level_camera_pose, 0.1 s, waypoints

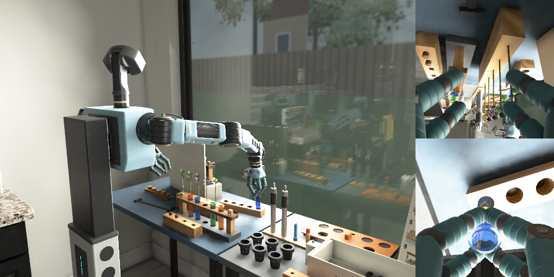R 234 549 1546, 8 99 6, -61 0 79, 0, tips 19 -5 131, 19 7 131, -19 3 130, -19 -2 130. L -240 472 1685, 57 74 -35, 52 0 85, 39, tips 19 28 131, 19 -28 131, -19 -27 131, -19 27 131. Base. Camera 673, 0 18 98, 100 2 0
R558637636508599506439500579000t500500500i500500500m500500500r500500500 L440618671557574465552500585039t500500500i500500500m500500500r500500500 B500500500

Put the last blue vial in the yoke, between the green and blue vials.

R558630636508599506438500579000t500508496i500486493m500491496r500510495 L440618671557575465553500585039t500500501i500501500 B501501500
